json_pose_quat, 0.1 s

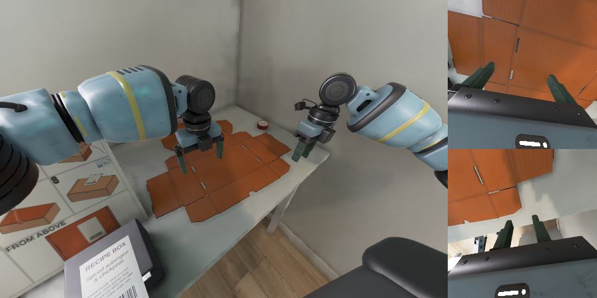R 490 -379 61, -3 13 -99, 20 -97 -14, 40. L 568 -73 61, 0 1 -100, 22 -98 -1, 110. Base. Head -19 40. Camera 237 -28 390, 72 -25 -65, -33 -94 0
{"right": {"position": [0.490, -0.379, 0.061], "rotation": [0.069, -0.992, -0.103, 0.009], "gripper": 0.040}, "left": {"position": [0.568, -0.073, 0.061], "rotation": [0.004, -0.994, -0.111, -0.001], "gripper": 0.110}, "base": [0.000, 0.000, 0.000], "head": [-0.334, 0.706]}

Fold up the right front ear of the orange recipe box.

{"left": {"position": [0.570, -0.074, 0.042], "rotation": [0.004, -0.994, -0.111, -0.002]}}
